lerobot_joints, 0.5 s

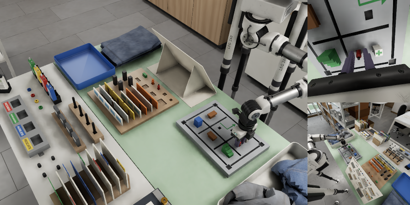R joints -85 92 105 118 -85 -75 72, 616 193 47, 0 0 -100, -96 27 0, 23. Torso joints 679. Base. Camera 1493 402 1138, -54 -45 -71, -64 77 0
{"j1.pos": -85.0, "j2.pos": 92.3, "j3.pos": 105.3, "j4.pos": 117.9, "j5.pos": -84.9, "j6.pos": -75.3, "j7.pos": 72.2, "grip.pos": 21, "t1.pos": 678.7, "forward.pos": 0.0, "left.pos": 0.0, "turn_left.pos": 0.0}

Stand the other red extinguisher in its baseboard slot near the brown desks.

{"j1.pos": -85.0, "j2.pos": 97.0, "j3.pos": 99.3, "j4.pos": 120.7, "j5.pos": -91.4, "j6.pos": -78.3, "j7.pos": 70.6, "grip.pos": 21, "t1.pos": 677.8, "forward.pos": 0.0, "left.pos": 0.0, "turn_left.pos": 0.0}
